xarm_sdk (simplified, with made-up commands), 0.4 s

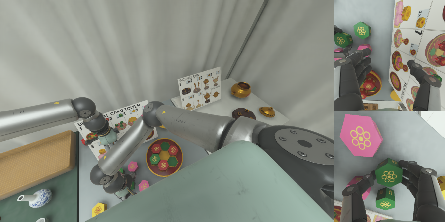R 260 140 32, 1 0 -100, -59 81 -1, 52, tips 0 -36 145, 23 29 146, 0 34 146, -23 31 146. L 466 130 175, 0 1 -100, 100 -1 0, 84, tips 0 52 145, 23 -49 147, 0 -50 147, -23 -49 147. Base. Camera 123 -30 788, 56 -26 -79, -42 -91 0
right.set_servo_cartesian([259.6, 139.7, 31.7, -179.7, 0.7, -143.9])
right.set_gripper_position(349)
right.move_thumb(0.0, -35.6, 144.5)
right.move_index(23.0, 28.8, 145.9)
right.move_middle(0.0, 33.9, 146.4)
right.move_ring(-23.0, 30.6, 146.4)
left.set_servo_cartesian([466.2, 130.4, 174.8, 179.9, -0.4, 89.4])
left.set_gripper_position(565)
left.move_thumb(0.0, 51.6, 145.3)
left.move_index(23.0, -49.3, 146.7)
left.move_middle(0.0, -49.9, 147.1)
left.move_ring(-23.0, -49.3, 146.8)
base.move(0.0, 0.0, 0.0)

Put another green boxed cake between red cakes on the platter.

right.set_servo_cartesian([259.3, 138.0, 55.0, -179.9, 0.5, -143.2])
right.set_gripper_position(250)
right.move_thumb(0.0, -28.2, 143.0)
right.move_index(23.0, 25.7, 145.5)
right.move_middle(0.0, 26.4, 145.4)
right.move_ring(-23.0, 25.8, 145.4)
left.set_servo_cartesian([466.1, 130.6, 174.8, 179.9, -0.4, 89.4])
left.set_gripper_position(572)
left.move_thumb(0.0, 51.9, 145.3)
left.move_index(23.0, -49.7, 146.7)
left.move_middle(0.0, -50.3, 147.0)
left.move_ring(-23.0, -49.7, 146.8)
